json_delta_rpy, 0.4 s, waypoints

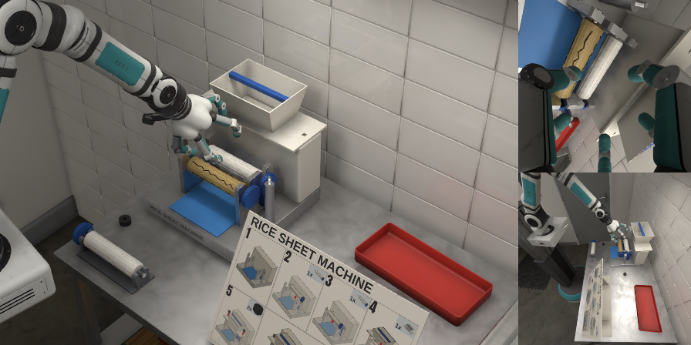R 663 89 253, 57 8 -82, 81 -26 53, 99, tips 0 -58 147, 55 -18 147, 34 46 147, -34 46 146, -55 -18 147. Base. Camera -195 -1189 1438, 47 60 -65, 78 -63 -3

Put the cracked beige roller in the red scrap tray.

{"arm": {"position": {"x": -6.3, "y": -1.9, "z": -88.1}, "rotation": {"roll": 8.4, "pitch": -3.0, "yaw": -10.2}, "thumb": {"thumb_x": 0.0, "thumb_y": -0.6, "thumb_z": 0.0}, "index": {"index_x": 0.3, "index_y": -0.1, "index_z": 0.0}, "middle": {"middle_x": -0.4, "middle_y": -0.6, "middle_z": 0.0}, "ring": {"ring_x": 0.2, "ring_y": -0.1, "ring_z": 0.0}, "little": {"little_x": -0.3, "little_y": -0.1, "little_z": 0.0}}, "base": {"forward": 0.1, "left": 0.1, "turn_left": 0.0}}
